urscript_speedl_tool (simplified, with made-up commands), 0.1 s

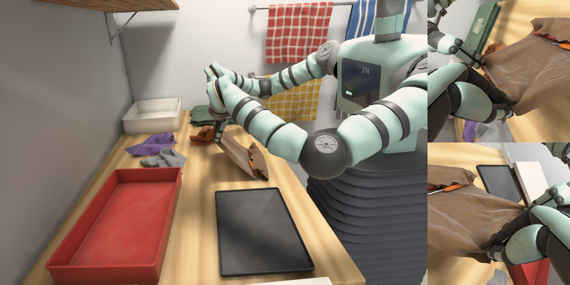R -6 341 876, -23 97 -8, 27 -2 -96, 0, tips 11 36 104, 19 42 106, 3 36 104. L -5 331 727, -23 97 2, -10 0 -100, 0, tips 13 -33 105, 18 -42 105, 4 -40 106. Base. Camera 1258, -2 43 90, 100 5 0

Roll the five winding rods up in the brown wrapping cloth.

right: speedl(in_tool([0.029, 0.009, -0.028, 0.00, 0.00, 0.00]), a=5)
right: rq_move(255)
right: set_thumb([0.000, 0.000, 0.000])
right: set_index([0.000, 0.000, 0.000])
right: set_middle([0.000, 0.000, 0.000])
left: speedl(in_tool([0.024, -0.012, -0.027, 0.00, 0.00, 0.00]), a=5)
left: rq_move(255)
left: set_thumb([0.000, 0.000, 0.000])
left: set_index([0.000, 0.000, 0.000])
left: set_middle([0.000, 0.000, 0.000])
set_base([0.000, 0.000, 0.00])
